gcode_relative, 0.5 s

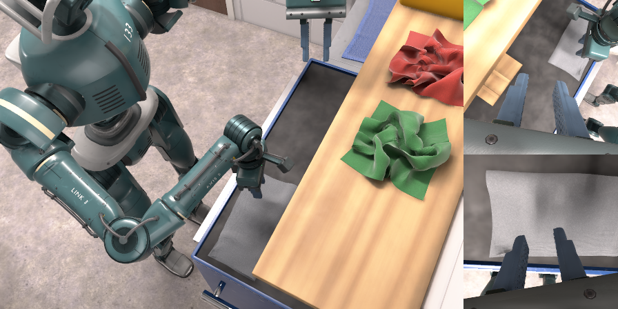R 466 -25 466, 12 -4 -99, 32 -95 7, 29. L 506 178 732, 26 -51 -82, -93 -36 -8, 29. Base. Camera 736 -403 1417, -34 39 -86, 86 49 -12

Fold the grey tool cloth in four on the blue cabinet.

T1 G91 G1 X3.9 Y38.1 Z-19.4 A-0.8 B3.8 C-14.3 S29.4
T2 G91 G1 X41.2 Y8.7 Z16.9 A-1.9 B3.6 C3.7 S28.6
